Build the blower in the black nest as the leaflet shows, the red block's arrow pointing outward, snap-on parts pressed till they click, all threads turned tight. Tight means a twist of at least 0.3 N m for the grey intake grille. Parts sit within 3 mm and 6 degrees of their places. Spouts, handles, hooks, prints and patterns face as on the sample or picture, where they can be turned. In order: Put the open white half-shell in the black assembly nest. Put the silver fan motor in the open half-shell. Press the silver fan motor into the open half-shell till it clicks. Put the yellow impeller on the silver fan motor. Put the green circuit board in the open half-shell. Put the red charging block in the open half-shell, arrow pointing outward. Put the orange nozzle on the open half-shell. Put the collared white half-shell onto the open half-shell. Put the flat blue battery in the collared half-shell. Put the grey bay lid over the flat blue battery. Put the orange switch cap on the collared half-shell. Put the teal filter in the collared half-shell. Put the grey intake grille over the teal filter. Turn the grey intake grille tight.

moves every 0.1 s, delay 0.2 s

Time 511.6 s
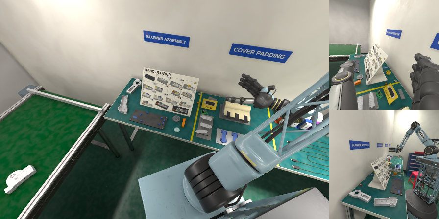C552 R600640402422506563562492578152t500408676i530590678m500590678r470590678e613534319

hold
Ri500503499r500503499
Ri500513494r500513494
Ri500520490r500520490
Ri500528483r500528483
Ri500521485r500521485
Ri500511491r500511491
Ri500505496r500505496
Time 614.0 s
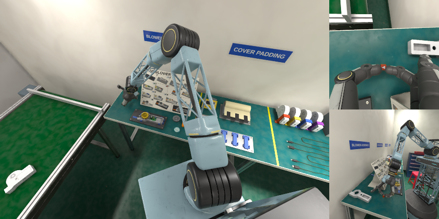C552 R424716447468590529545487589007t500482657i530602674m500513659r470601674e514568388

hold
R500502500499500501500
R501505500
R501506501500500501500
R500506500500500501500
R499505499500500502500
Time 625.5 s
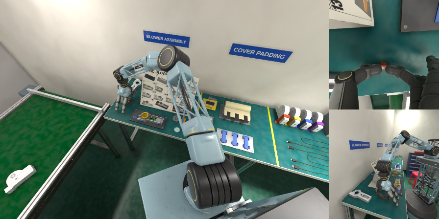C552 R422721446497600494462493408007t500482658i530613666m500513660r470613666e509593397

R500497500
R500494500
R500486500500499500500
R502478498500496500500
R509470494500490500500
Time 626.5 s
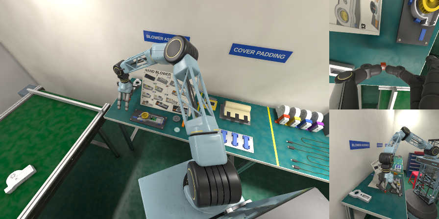C552 R431706440498600495489495401007t500482658i530613666m500513660r470613666e523577394

R546491469499472499500
R546493468499472499500
R546495468499472499500
R547497468499473499500
R547498468499473499500
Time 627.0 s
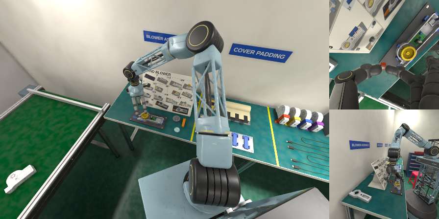C552 R457699423502600496544496410007t500482658i530613666m500513660r470613666e545565389

R547500468498472498500
R547503468498472498500
R546507469498472498500
R543512471498472499500
R538517474498473499500
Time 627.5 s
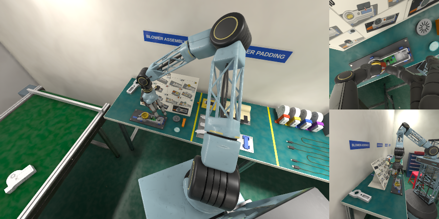C552 R481700407505600497581494442007t500482658i530613666m500513660r470613666e563558382

R527521481498480499500
R516522489499487499500i500499501m500494497r500499501
R507518495500494499500
R502513498500497499500
hold
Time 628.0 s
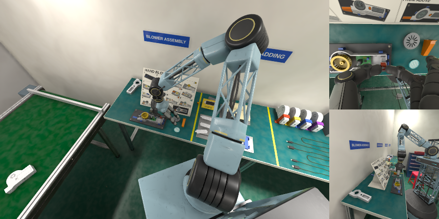C552 R494710399507600497595493471007t500482658i530613667m500513660r470612667e571561381

hold
hold
R500500500
hold
R500502500500500499500
R499502499501500498500
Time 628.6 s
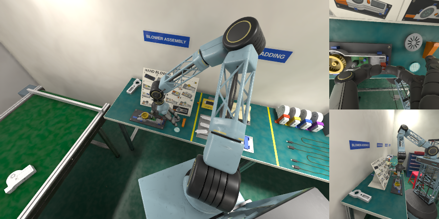C552 R494711399508600497595492471007t500482658i530612667m500513660r470612667e570562382

R498503499501500497500
R498503499501500496500
R499505499
R500506500e499507504
R500505500e502506503
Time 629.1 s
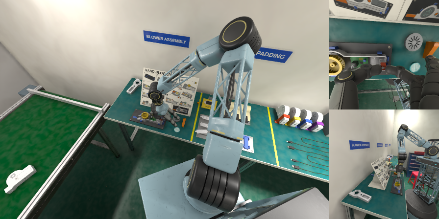C552 R493713399512599499595488471007t500482658i530612667m500513660r470612667e566562384

R500505500
R500505500
R500506500
R500506500
R500505500
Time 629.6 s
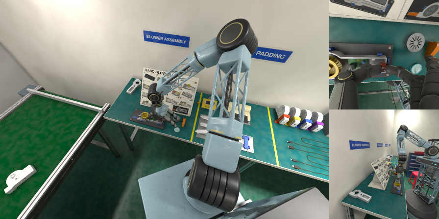C552 R493715399512599499595488471007t500482658i530612667m500513660r470612667e566565385

R500503500
hold
hold
hold
hold
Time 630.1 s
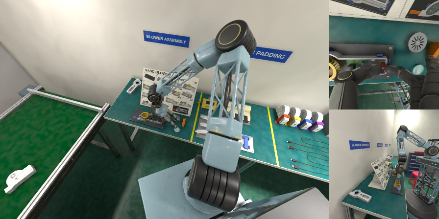C552 R493717399512599499595488471007t500482657i530612667m500513660r470612667e565565386

R501500500
R501499500
R500499500502500499500
R500499500504500499500
R500500500504500499500
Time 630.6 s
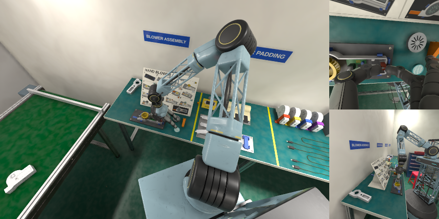C552 R493716398512599499595488471007t500482657i530612667m500513660r470612667e565565385

R500501500
R500503500
R500503500i500498501m500494497r500499501
Rt500504499i500497502m500493496r500497502
Ri500496503m500492496
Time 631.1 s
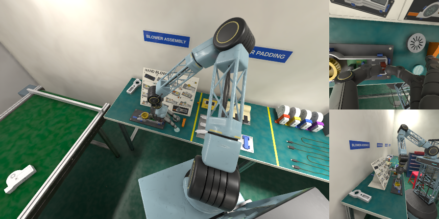C552 R493716399513599503595488471007t500482657i530611668m500512659r470612667e563563385

Rt500505499i500495503m500491496
Rt500505498r500496502
Rt500506498i500496502m500490495r500495503
R501500500i500495503m500489495r500494503
R501497500i500494503m500488494r500494503
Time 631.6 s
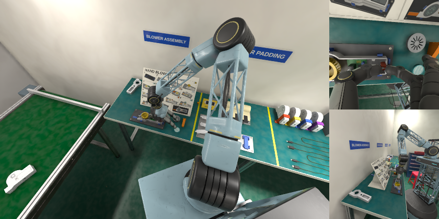C552 R493716399513599503595488471007t500482657i530605671m500512659r470606670e563563385

R500495500t500507497i500494503r500494503
R500493500i500495502r500493503
Ri500495502
hold
hold
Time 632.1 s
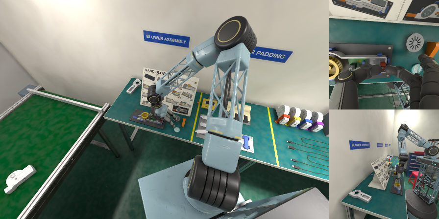C552 R493714399513599503595488471006t500482658i530597675m500512660r470597675e563562384

hold
R500501500499499501500
R500503500r500499501
R500505500499499502500
R500505499499499502500
R500503498497499502500
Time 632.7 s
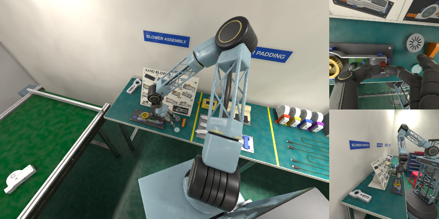C552 R493715398512599502595489472006t500482658i530595676m500512660r470596676e564563384

R500501499494500502500
R500502500492500502500
R501501502491500503500
R501501502491500503500
R501501502491500503500
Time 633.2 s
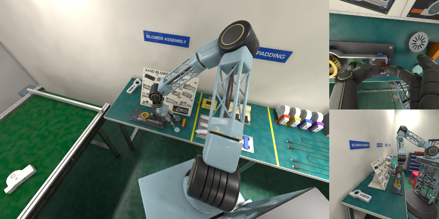C552 R493716398509599494596490473006t500482658i530595676m500512660r470595676e570568386

R501502502491500503500
R501503502492500503500
hold
hold
R500500500
